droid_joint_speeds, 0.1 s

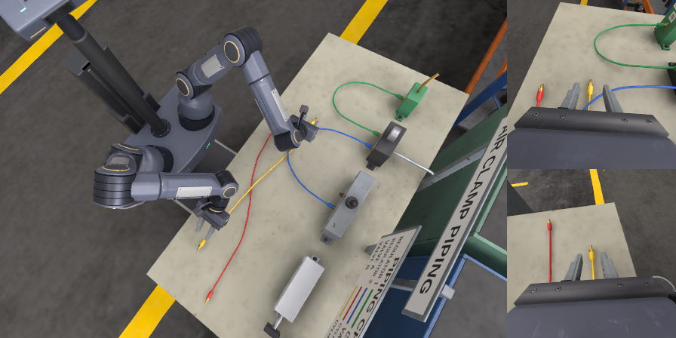R joints -12 41 13 104 116 -91 151, 429 -233 82, -3 -74 -67, -100 4 0, 34. L joints -5 42 2 92 109 -82 135, 508 339 79, -2 77 -64, 100 3 0, 43. Torso joints 473. Base. Camera 715 -163 1062, -27 21 -94, 81 58 -10

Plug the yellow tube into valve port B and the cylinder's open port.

[0.16, 0.16, -0.14, 0.20, -0.28, 0.37, 0.14, 0.76, 0.21, 0.26, -0.12, 0.05, -0.20, 0.34, 0.23, 0.77, 0.000, 0.000, 0.000, 0.00]
